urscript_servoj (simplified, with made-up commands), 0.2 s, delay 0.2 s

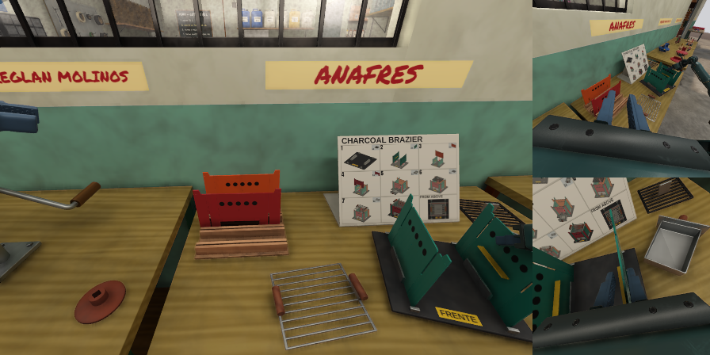R joints -5 49 37 101 -129 78 1, 437 -591 161, 65 -16 -74, -28 -96 -4, 22. L joints 81 94 -48 116 -41 55 -37, 401 283 472, 56 -76 -32, -82 -55 -13, 22. Torso joints 395. Base. Camera 119 -5 547, 86 -4 -52, -5 -100 0
right: servoj([-0.0869, 0.8562, 0.6417, 1.7694, -2.2563, 1.3581, 0.0251])
right: rq_move(204)
left: servoj([1.4207, 1.6403, -0.8296, 2.0202, -0.7220, 0.9634, -0.6441])
left: rq_move(204)
set_torso([0.395])
set_base([0.000, 0.000, 0.0000])

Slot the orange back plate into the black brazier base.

right: servoj([-0.0505, 0.9228, 0.6555, 1.7833, -2.2157, 1.4290, 0.0622])
set_base([0.000, 0.000, -0.0001])
